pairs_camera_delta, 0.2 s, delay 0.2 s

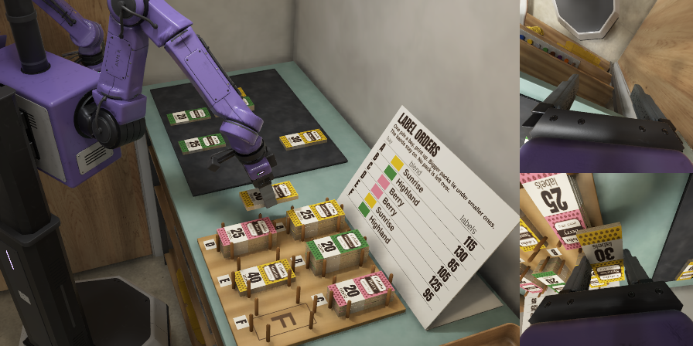R 13 47 1344, 25 70 67, -33 -59 74, 57. L -492 -232 1752, 0 79 61, -64 -47 61, 94. Base. Camera 1831, 0 -79 -62

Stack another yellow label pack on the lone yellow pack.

R: position x=-7 y=+80 z=-98 rotation rx=-0.6 ry=-0.1 rz=+0.1 grip=-10 | L: position x=+0 y=+0 z=+0 rotation rx=+0.1 ry=+0.0 rz=+0.0 | base forward=+0 left=+0 turn_left=+0.0
